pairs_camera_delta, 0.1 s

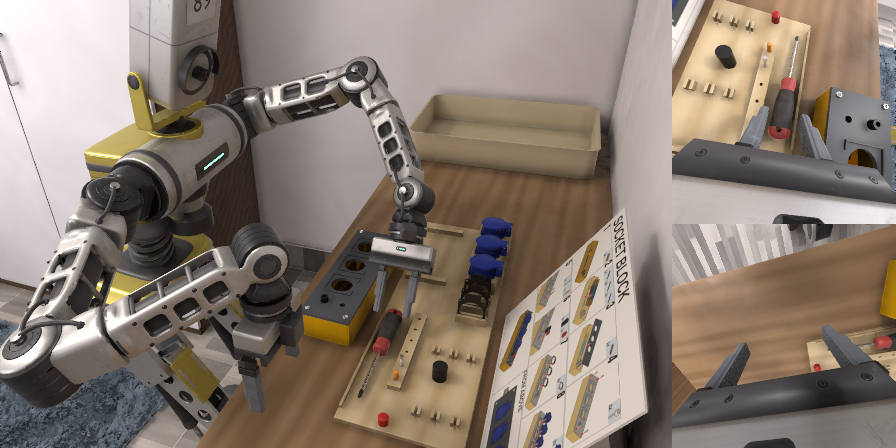R -87 215 801, 4 86 51, 36 -49 80, 101. L 102 152 1008, -21 97 -11, -93 -16 33, 43. Base. Camera 707, -4 -86 -51

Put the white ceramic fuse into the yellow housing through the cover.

R: position x=+32 y=-17 z=+11 rotation rx=+0.1 ry=-0.1 rz=+0.0 grip=-40 | L: position x=-3 y=-40 z=-9 rotation rx=+2.0 ry=+0.3 rz=-0.6 grip=+40 | base forward=+0 left=+0 turn_left=+0.0
